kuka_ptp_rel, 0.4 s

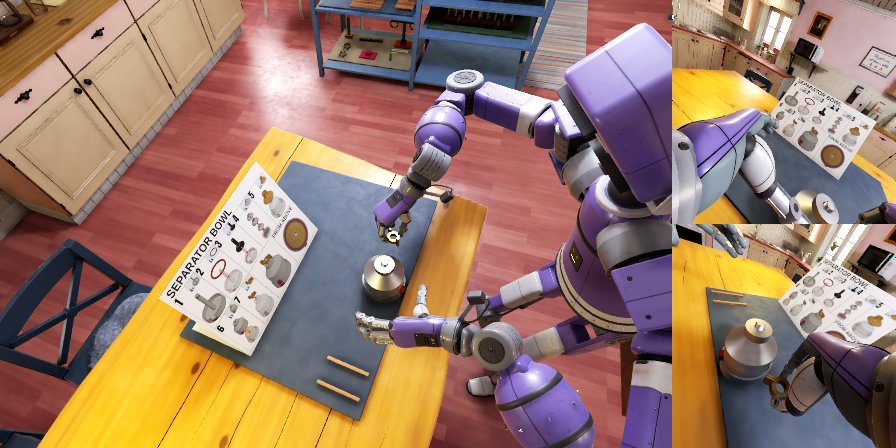R joints 90 57 -75 127 56 -67 56, 448 -108 1029, -4 13 -99, 94 33 0, 15, tips 15 24 124, 16 64 126, 7 45 64, -10 43 56. L joints 71 68 -56 137 33 -50 122, 479 109 1127, 32 -79 -53, -92 -38 1, 96, tips 15 27 114, 21 -119 116, 4 -120 117, -13 -120 114. Torso joints 483. Base. Camera 536 397 1874, 6 -55 -84, -100 2 -8

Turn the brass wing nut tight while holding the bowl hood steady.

R: PTP_REL {A1 6.78, A2 -3.96, A3 1.05, A4 -7.44, A5 17.48, A6 2.42, A7 -21.74}
R: GRIP(0.0)
L: PTP_REL {A1 -11.39, A2 -9.55, A3 -2.97, A4 -3.92, A5 -17.65, A6 5.99, A7 3.20}
L: SET_thumb({thumb_x -0.2, thumb_y -3.0, thumb_z 1.2})
L: SET_index({index_x -0.1, index_y 3.9, index_z 2.0})
L: SET_middle({middle_x 0.0, middle_y 1.7, middle_z 0.4})
